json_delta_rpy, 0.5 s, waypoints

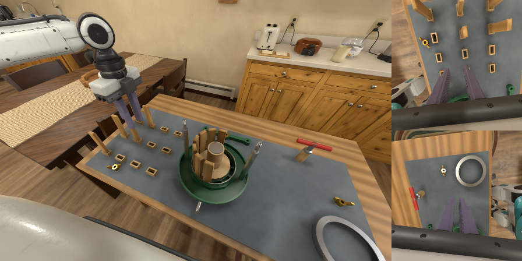R 380 -330 314, 0 0 -100, -93 36 0, 12. L 424 332 201, -1 -1 -100, 99 -11 -1, 32. Base. Head 17 46. Camera 147 24 521, 67 20 -72, 29 -96 0

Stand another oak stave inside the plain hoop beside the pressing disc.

{"right": {"position": {"x": -0.2, "y": -0.4, "z": -0.3}}, "left": {"position": {"x": 42.6, "y": 82.1, "z": -20.7}, "rotation": {"roll": 0.4, "pitch": -0.3, "yaw": 0.0}}}
